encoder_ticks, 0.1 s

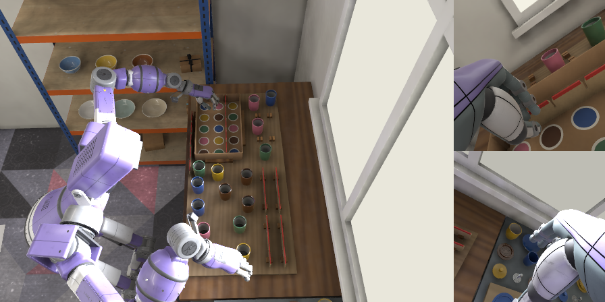R joints 131 43 -62 98 -107 102 -131, 555 -174 357, 0 0 -100, 100 0 0, 96, tips 15 -12 123, 21 106 124, 4 106 125, -13 107 122. L joints 105 117 -97 95 139 -21 -49, 355 625 101, 31 2 -95, -94 -15 -31, 7, tips 15 -36 124, 24 -58 125, 6 -58 125, -10 -41 62. Torso joints 384. Base. Camera 632 -547 1506, -10 55 -83, 99 15 -2
3541,2532,1339,3159,826,3203,556,96,15,-12,123,21,106,124,4,106,125,-13,107,122,3239,3384,944,3124,3630,1815,1485,7,15,-36,124,24,-58,125,6,-58,125,-10,-41,62,384,0,0,2048

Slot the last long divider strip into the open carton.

3541,2532,1339,3159,826,3203,556,96,15,-12,123,21,106,124,4,106,125,-13,107,122,3401,3530,837,3216,3655,1813,1357,8,15,-35,124,24,-58,125,6,-58,125,-10,-41,66,384,0,0,2048
